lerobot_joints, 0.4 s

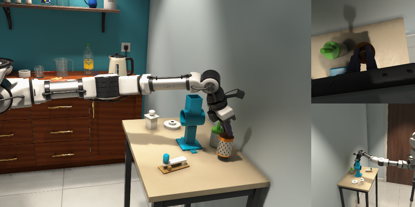R joints 4 91 75 39 -64 -76 149, 984 -297 963, 46 -10 -88, -20 -98 0, 13. Torso joints 611. Base. Camera 278 -955 1417, 47 80 -37, 87 -48 7
{"j1.pos": 4.3, "j2.pos": 90.6, "j3.pos": 74.5, "j4.pos": 39.1, "j5.pos": -64.0, "j6.pos": -76.1, "j7.pos": 148.9, "grip.pos": 12, "t1.pos": 610.6, "forward.pos": 0.0, "left.pos": 0.0, "turn_left.pos": 0.0}

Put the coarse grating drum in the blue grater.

{"j1.pos": 4.8, "j2.pos": 91.8, "j3.pos": 73.8, "j4.pos": 38.1, "j5.pos": -64.2, "j6.pos": -77.1, "j7.pos": 149.6, "grip.pos": 1, "t1.pos": 610.6, "forward.pos": 0.1, "left.pos": -0.1, "turn_left.pos": 0.0}
